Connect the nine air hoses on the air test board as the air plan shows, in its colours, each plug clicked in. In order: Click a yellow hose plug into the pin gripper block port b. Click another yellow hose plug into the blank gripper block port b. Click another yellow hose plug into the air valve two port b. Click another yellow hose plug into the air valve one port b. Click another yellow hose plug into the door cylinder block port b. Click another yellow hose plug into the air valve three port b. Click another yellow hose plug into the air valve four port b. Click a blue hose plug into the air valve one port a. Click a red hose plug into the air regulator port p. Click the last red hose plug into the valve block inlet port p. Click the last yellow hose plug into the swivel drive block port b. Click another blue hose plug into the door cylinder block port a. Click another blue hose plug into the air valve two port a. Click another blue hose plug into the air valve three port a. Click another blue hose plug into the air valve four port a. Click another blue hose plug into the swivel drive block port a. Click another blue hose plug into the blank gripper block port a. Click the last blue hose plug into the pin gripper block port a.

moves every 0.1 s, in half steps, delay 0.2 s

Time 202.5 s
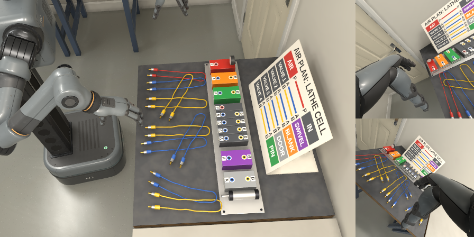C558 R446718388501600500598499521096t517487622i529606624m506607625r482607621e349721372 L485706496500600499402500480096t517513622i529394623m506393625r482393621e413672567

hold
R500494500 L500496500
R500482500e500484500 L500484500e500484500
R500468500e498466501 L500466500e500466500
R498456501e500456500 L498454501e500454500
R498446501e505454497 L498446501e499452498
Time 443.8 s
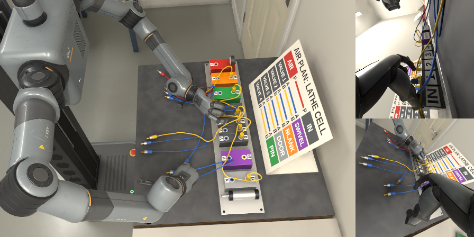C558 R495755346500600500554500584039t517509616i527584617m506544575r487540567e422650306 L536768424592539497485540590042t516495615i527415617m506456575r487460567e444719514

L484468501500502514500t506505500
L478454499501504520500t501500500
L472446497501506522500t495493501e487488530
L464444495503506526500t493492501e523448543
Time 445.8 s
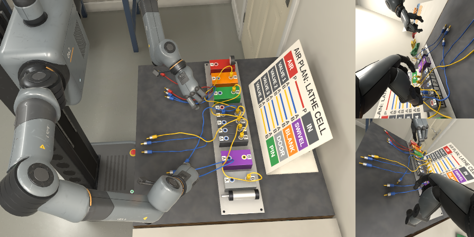C558 R495756346500600500554500584039t517509616i527584617m506544575r487540567e422650306 L511749427556583493484519597021t517480608i526428609m506456575r487460567e453683535

L474516547515522524500
L474516547515522526500t500499500i500501500
L472518547515522526500t500501500i500501500
L474518547515522526500t501497499i500504499m500500498r500500499
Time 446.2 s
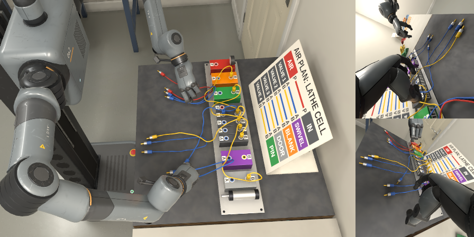C558 R495756346500600500554500584039t517509616i527584617m506544575r487540567e422650306 L505753437541591494497508600017t517477608i526432609m506456575r487460567e456664534

L474518549517522525500t500498500i500501500m500500499r500499500
L474518549517522525500t500497499i500502499r500500499
L476518549517522525500t500499500i500498500m500500501r500500501e526442429
L474518549517524525500e517482461
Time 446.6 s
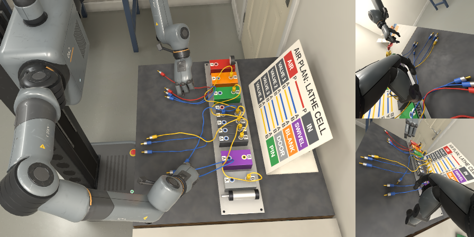C558 R495756346500600500554500584039t517509616i527584617m506544575r487540567e422650306 L498757448523597499513498599013t517475608i526435609m506456574r487460567e461643522

L472520551517524527500e511506484
L470522553517522527500e512516490
L470522553517522525500r500500499e512516490
L472520551517524525500e514520488
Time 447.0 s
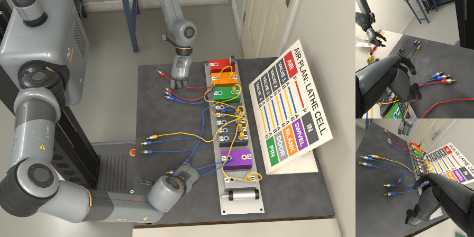C558 R495756346500600500554500584039t517509616i527584617m506544575r487540567e422650306 L492761458506600508530491595013t517474607i526433609m506456575r487460567e464642517

L472522549517524525500e516526485
L472522547517524525500e515526483
L472524547517522525500e517532481
L474526545517522525500e516540485
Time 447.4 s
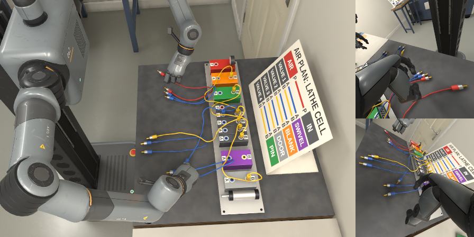C558 R495756346500600500554500584039t517509616i527584617m506544575r487540567e422650306 L485765470490598519548488587013t517474607i526433609m506456575r487460566e467647515

L473530543515524526500e514548490
L473532543515524524500e512558494
L475536543513516518500e502554508
L475542541506508510500e493552524
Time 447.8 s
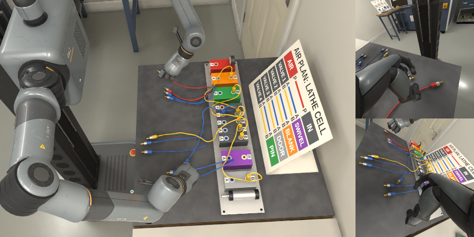C558 R495755346500600500554500584039t517509616i527584617m506544575r487540567e422650306 L479771480477592533564489576013t517474607i526433609m506456575r487460566e470657513

L479540535e489546530
L487532522e487534524
L492520512e491522516
Le496508506
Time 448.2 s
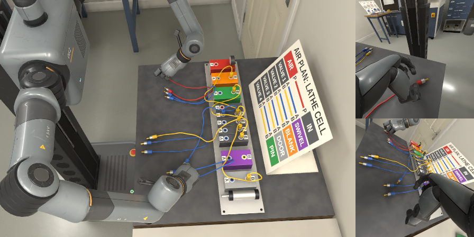C558 R495755346500600500554500584039t517509616i527584617m506544575r487540567e422650306 L474779488473588538569491572013t517474607i526433609m506456575r487460566e467667518

hold
hold
hold
L500502498
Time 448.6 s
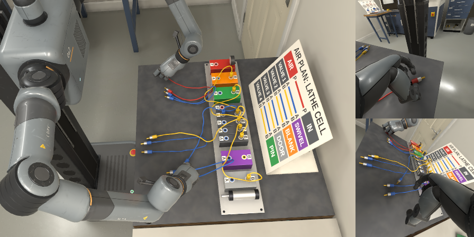C558 R495756346500600500554500584039t517509616i527584617m506544575r487540567e422650306 L473781489473588538569491572013t517474607i526433609m506456575r487460566e467668519

L500504496e496512506
L498506494502500500500e492514510
L498508494502498500500e496512504
L500508496e498512502
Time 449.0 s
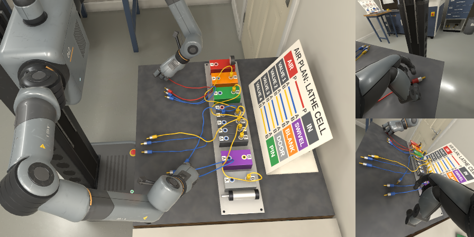C558 R495756346500600500554500584039t517509616i527584617m506544575r487540567e422650306 L473782488473588538569491572013t517474607i526433609m506456575r487460566e466670520

L498510498e496514504
L498510498e494514506
L500510500e494514506
L500510500e494516506
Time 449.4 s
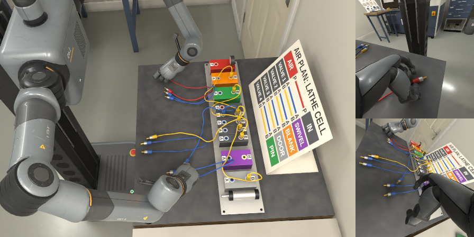C558 R495755346500600500554500584039t517509616i527584617m506544575r487540567e422650306 L473783487473588538569490572013t517474607i526433609m506456575r487460566e466673520

L500508500500498500500e494514506
L500510500e496510502
L500510500e496512502
L500510500e496514502
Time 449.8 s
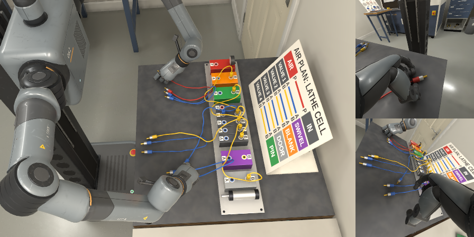C558 R495756346500600500554500584039t517509616i527584617m506544575r487540567e422650306 L473785488472588538568490573013t517474607i526433609m506456575r487460566e465676521

L500500500e502500498
Li500500501r500500501
hold
hold
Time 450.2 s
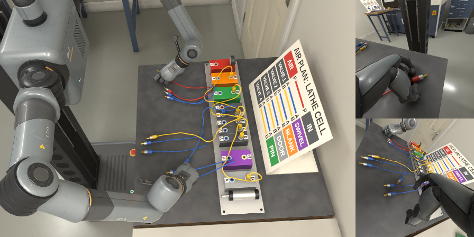C558 R495755346500600500554500584039t517509616i527584617m506544575r487540567e422650306 L473786487472588538568490572013t518474607i526433609m506456575r487460566e465677521

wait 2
L500498502t500497500i500503500
L500496502t500495500i500505500
Li500505500
Li500505500
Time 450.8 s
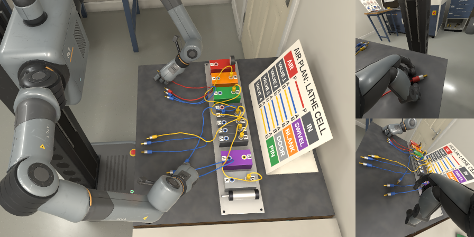C558 R495756346500600500554500584039t517509616i527584617m506544575r487540567e422650306 L473786488472588538568490573011t518473607i526434609m506456575r487460567e465677521

Li500505500
Lt500499500i500505500
Lt500498500i500505500
Lt500497500i500501500
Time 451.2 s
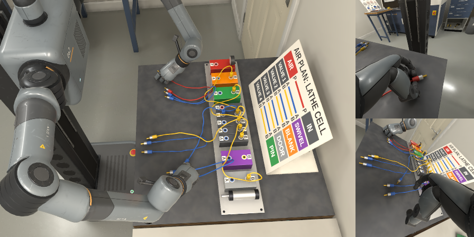C558 R495756346500600500554500584039t517509616i527584617m506544575r487540567e422650306 L473786488472588538568490573004t518469607i525441609m506456575r487460567e465676521

Lt500494497i499507496m500500499r500500498
Lt502487493i499513491m500500497r500500497
Lt503481490i499518487
Lm500500497r500500497
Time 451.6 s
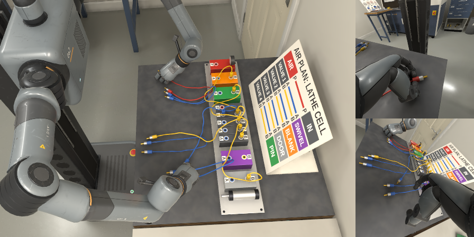C558 R495756346500600500554500584039t517509616i527584617m506544575r487540567e422650306 L473786488472588538568490573001t517467607i525443609m506456574r487460566e465676521

Lt504484492i499516489m500500497r500500497
Lt503488495i499513493m500500497r500500497
Lt503490496i499511494m500500497r500500497
Lm500500497r500500497
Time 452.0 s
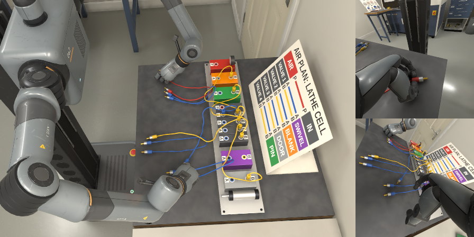C558 R495756346500600500554500584039t517509616i527584617m506544575r487540567e422650306 L473786488472588538568490573001t516467607i525444609m506456570r487460562e465676521

L500498500500500498500t503486493i499514491m500500497
L502484500500498496500t503490495i499511493m500500497r500499497
L504466500500496494500m500500497
L508456502496490486500
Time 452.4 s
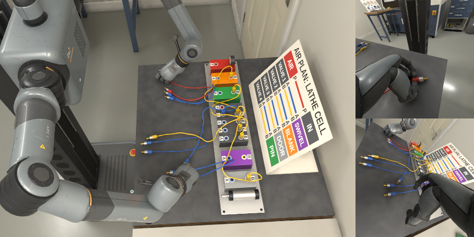C558 R495756346500600500554500584039t517509616i527584617m506544575r487540567e422650306 L473785487473589538568490573001t516467607i525444609m506456567r487460559e464675522

L510456502493486478500m500499498r500499499
L516454503491482474500
L522452503489480472500
L526452503489480470500
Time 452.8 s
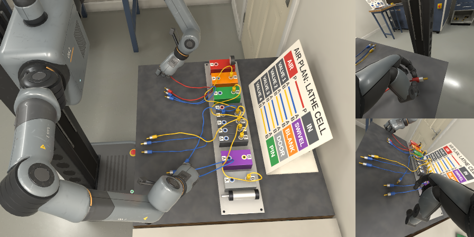C558 R495756346500600500554500584039t517509616i527584617m506544575r487540567e422650306 L475776487481593533560484578001t516467607i525444609m506456564r487458557e459665531

L528456501489480470500
L530460501489480470500
L534462501489480470500
L536466501489480470500
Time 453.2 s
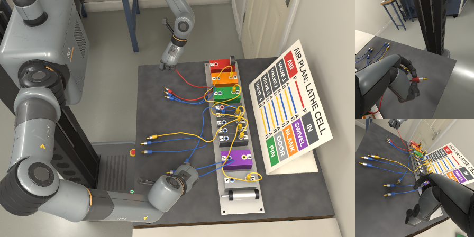C558 R495756346500600500554500584039t517509616i527584617m506544575r487540567e422650306 L482766488498597524543479588001t516467607i525444609m506455563r487458557e448656541

L536468501489480470500
L536472501491480470500
L536474501491480470500
L536476501489480470500
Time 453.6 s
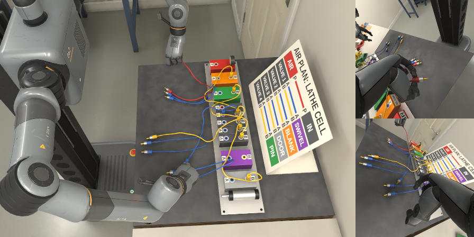C558 R495756346500600500554500584039t517509616i527584617m506544575r487540567e422650306 L490759488517597517524479595001t516467607i525444609m506455563r487458557e439653546

L536478503489480470500t504489495i499512493r500499500
L536478503489480468500
L534480501489480468500t504486493i499514491
L534482501489480470500t504484492i499516489
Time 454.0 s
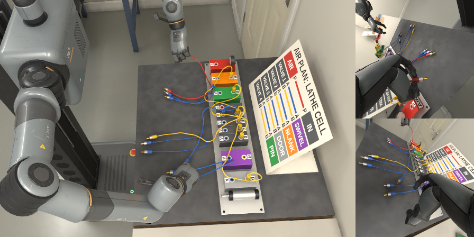C558 R495756346500600500554500584039t517509616i527584617m506544575r487540567e422650306 L499753488536592514505483598001t517467607i525444609m506455563r486458557e431653550

L534482499491482470500t505482490i499517487
L536484501491480468500t505480489i499519485
L534486501489480468500t505478487i498521483
L534486503489480468500
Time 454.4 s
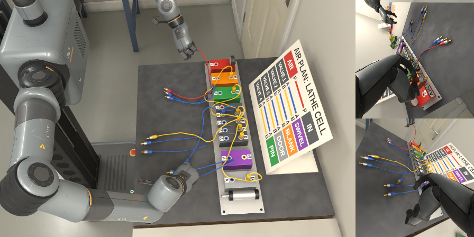C558 R495756346500600500554500584039t517509616i527584617m506544575r487540567e422650306 L507749488554583514487491599001t517467607i525444610m506455563r486457557e426656552

L532488505491480468500
L532490503491480468500t506478487
L534492501489480468500
L534496503489480468500
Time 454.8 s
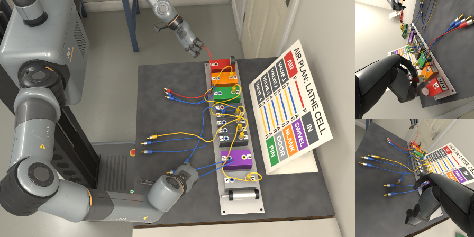C558 R495755346500600500554500584039t517509616i527584617m506544575r487540567e422650306 L515746489569570518471503596001t516467607i525444610m506455563r486457557e422667555

L534500505491480468500
L532504507491482470500
L532510509491482470500
L534522511491482474500
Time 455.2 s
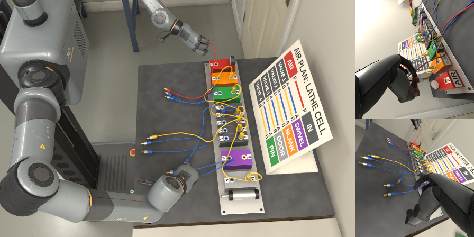C558 R495756346500600500554500584039t517509616i527584617m506544575r487540567e422650306 L523744490580554525459519589001t516467608i525444610m506455563r486457557e423677554

L534534509493486480500t506480488i499519485
L528544507496492488500t506480489r500500499
L520548503t505485492i499515489m500499499r500499499
L510542502t504489495i499512492
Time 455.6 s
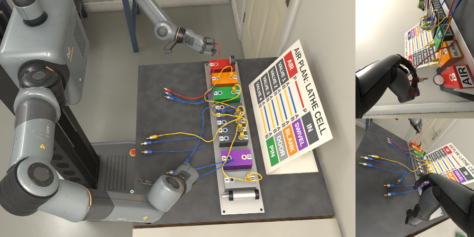C558 R495756346500600500554500584039t517509616i527584617m506544575r487540567e422650306 L531750493585542531454532583001t517467608i525444610m506455563r486457557e427688550

L504528502t504490495i499511493e512510492
L500512500
L500502500
hold
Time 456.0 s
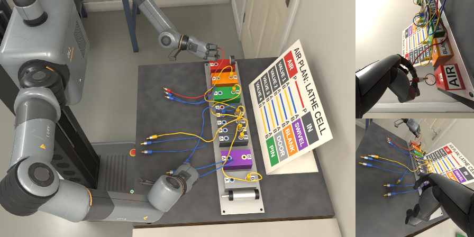C558 R495756346500600500554500584039t517509616i527584617m506544575r487540567e422650306 L533757493585541532454532583002t517467607i525444610m506454563r486456556e429692548

hold
L506500498502500500500
L514500496
L512506496
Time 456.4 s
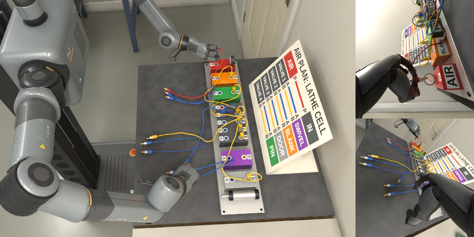C558 R495756346500600500554500584039t517509616i527584617m506544575r487540567e422650306 L533758493585541532454532583002t517467607i525444610m506454562r486456556e430692548

L504514498
L500518500502500500500
L500518500
L500518500
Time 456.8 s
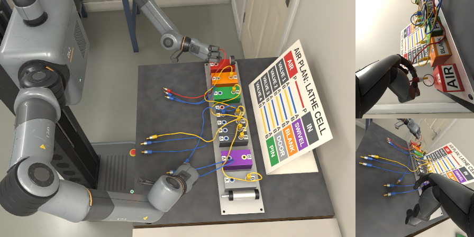C558 R495756346500600500554500584039t517509616i527584617m506544575r487540567e422650306 L535759492585541532454531583002t517467607i525444610m506454562r486456556e431694546

L500516500
L500512500
L498508500
L494504502
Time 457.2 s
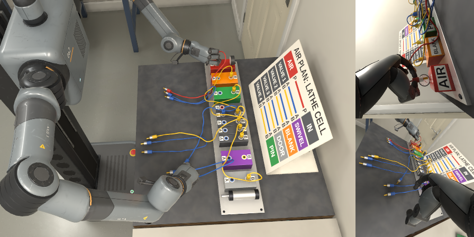C558 R495756346500600500554500584039t517509616i527584617m506544575r487540567e422650306 L535763492585541533454531583002t517467607i525444610m506454562r486456556e432696545

L490502504
L484500505
L478500507
L476500507
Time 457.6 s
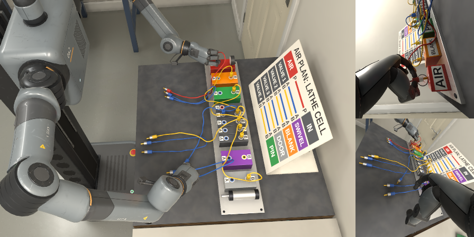C558 R495756346500600500554500584039t517509616i527584617m506544575r487540567e422650306 L534764493585540533454531583002t517467607i525444610m506454562r486456556e430696546

L480498507
L490498504
hold
L508502498
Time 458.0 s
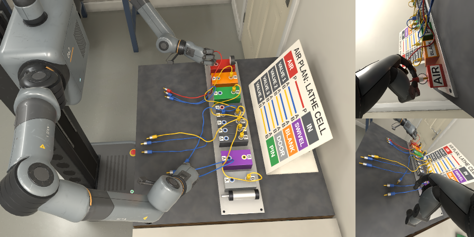C558 R495755346500600500554500584039t517509616i527584617m506544575r487540567e422650306 L529764494585541532454531583002t517467607i525444610m506454562r486456556e428694547

L518500493
L520498493
L516500493
hold
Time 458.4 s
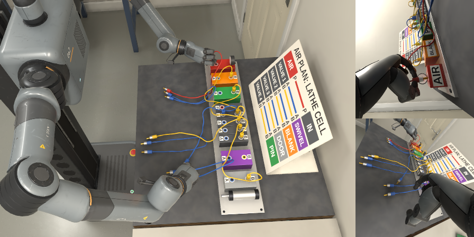C558 R495756346500600500554500584039t517509616i527584617m506544575r487540567e422650306 L532764494585540533454531583002t517467607i525444610m506454562r486456556e430696546

hold
L500504500
L500508500
L500508500
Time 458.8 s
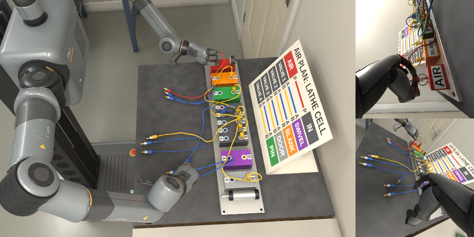C558 R495756346500600500554500584039t517509616i527584617m506544575r487540567e422650306 L533764493585540533454531583002t517467607i525444610m506454562r486456556e430696546

L498508500
Lt504489495i499512491m500501501r500501501
Lt505486494i499514490
Lt505484492i499516488
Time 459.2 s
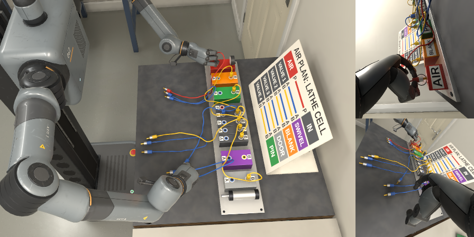C558 R495755346500600500554500584039t517509616i527584617m506544575r487540567e422650306 L533765493586540533454531583002t517467607i525444610m506454563r486456556e430697545

Lt505482491i499518487
L500506500t506479489i499521484
L500512502496500500500t506478488i499521483
L500518504494502498500
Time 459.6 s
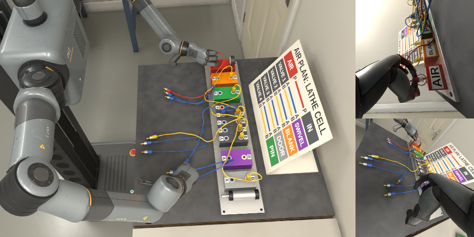C558 R495756346500600500554500584039t517509616i527584617m506544575r487540567e422650306 L533765493586540533454531583001t517467607i525444609m506455563r486457557e430697545

L498526506492500498500
L498532508492500498500
L494540510
L492546510t506479488i498521484
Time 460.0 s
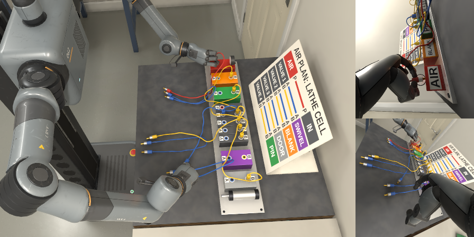C558 R495755346500600500554500584039t517509616i527584617m506544575r487540567e422650306 L534766494587540530455537581000t515466607i525444609m506455563r486457557e431698544

L492548512
L492546512
L492540512
L490534512t509484491i498523483
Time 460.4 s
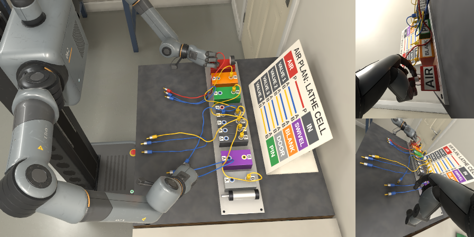C558 R494756345500600500554500584039t517509616i527584617m506544575r487540567e422650306 L534769494587539529456539581000t511462605i525442610m506455563r486457557e432700543

R504498506 L492522510
R504498506 L498504504
L500496500
L500492498e504492502
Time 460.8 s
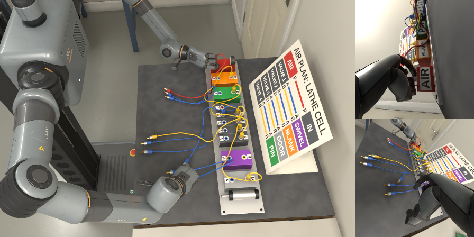C558 R495756346500600500554500584039t517509616i527584617m506544575r487540567e422650306 L533771493587540529455538581000t511462605i525442610m506455563r486457557e432700543

L500492498
R498500498 L500494498
Lt508482489
hold
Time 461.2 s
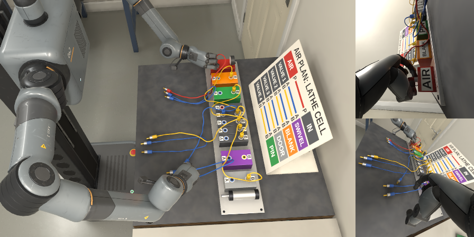C558 R496756346500600500554500584039t517509616i527584617m506544575r487540567e422650306 L534771493586541530455537581000t512463606i525443610m506455563r486457557e432700543

R496498500 Lt507486492i499517488
L500500500t502495498i499506497
R498500498 L498504500t500501500i500499500
Lt500502500
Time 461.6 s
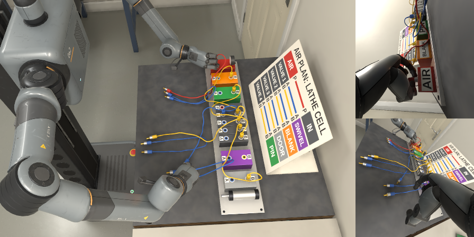C558 R495755346500600500554500584039t517509616i527584617m506544575r487540567e422650306 L534770493586540530455537581000t512464606i525443610m506455563r486457557e432700543

L498504500t500502500i500498500
R502500502 L498498500t500503500i500498500
L496492500t501506501i501494499m500500502r500501502
L494480498500500502500t503511501i501489499m500501506r500501505
